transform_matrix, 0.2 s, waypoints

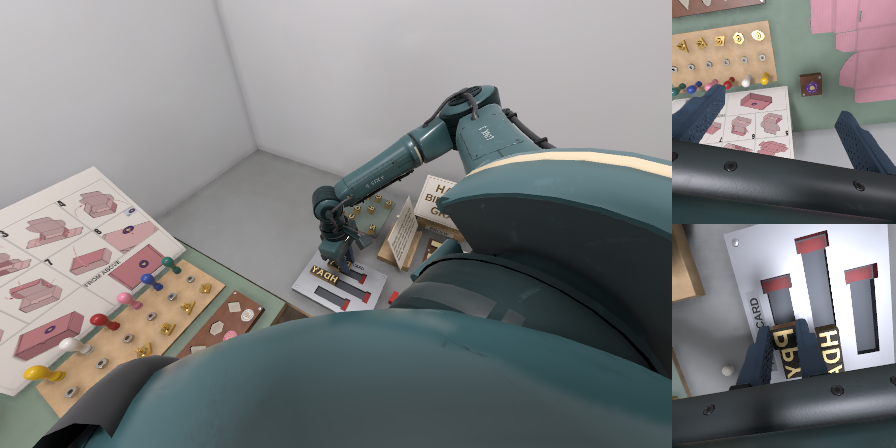R 308 -284 60, -25 -10 -96, -35 94 0, 23. L 433 392 400, 0 0 -100, 0 100 0, 110. Base. Head -41 49. Camera 88 -51 593, 49 -43 -76, -66 -75 0
right matrix: -0.901 -0.351 -0.255 0.308 -0.337 0.936 -0.098 -0.284 0.273 -0.003 -0.962 0.060; gripper: 0.023
left matrix: -1.000 -0.001 0.001 0.433 -0.001 1.000 0.001 0.392 -0.001 0.001 -1.000 0.400; gripper: 0.110
base: 0.000 0.000 0.000
head: -0.716 0.856

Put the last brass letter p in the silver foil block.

right matrix: -0.905 -0.351 -0.240 0.310 -0.324 0.935 -0.145 -0.284 0.275 -0.053 -0.960 0.054; gripper: 0.000
left matrix: -1.000 -0.001 0.000 0.433 -0.001 1.000 0.000 0.392 0.000 0.000 -1.000 0.400
